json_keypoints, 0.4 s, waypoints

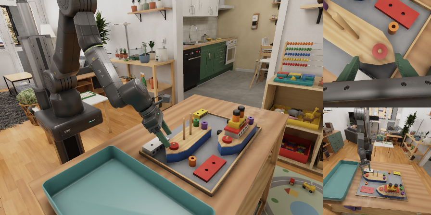R 642 136 875, 39 29 -87, 61 -79 0, 74. Base. Camera 1042 -306 1271, -63 66 -41, 74 67 -6
{"arm": {"points": [595.1, 100.8, 979.9, 613.0, 173.6, 875.0, 670.5, 98.7, 875.3]}, "base": [0.0, 0.0, 0.000]}

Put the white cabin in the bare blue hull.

{"arm": {"points": [576.5, 67.3, 973.2, 559.2, 140.4, 868.4, 644.1, 99.0, 868.1]}, "base": [-0.1, 0.1, 0.000]}
